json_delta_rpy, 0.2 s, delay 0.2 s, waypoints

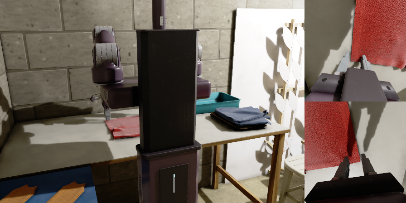R 533 -122 830, 1 0 -100, 100 -1 1, 38. L 521 130 826, -1 0 -100, -100 1 1, 38. Base. Camera -1001 366 1342, 91 -32 -27, -34 -94 -2

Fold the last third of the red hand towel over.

{"right": {"position": {"x": -0.3, "y": 0.7, "z": -2.0}, "rotation": {"roll": 0.3, "pitch": 0.1, "yaw": -0.2}}, "left": {"position": {"x": 0.0, "y": -0.6, "z": -1.7}, "rotation": {"roll": 0.2, "pitch": 0.1, "yaw": -0.2}}, "base": {"forward": 0.4, "left": 0.2, "turn_left": 0.0}}
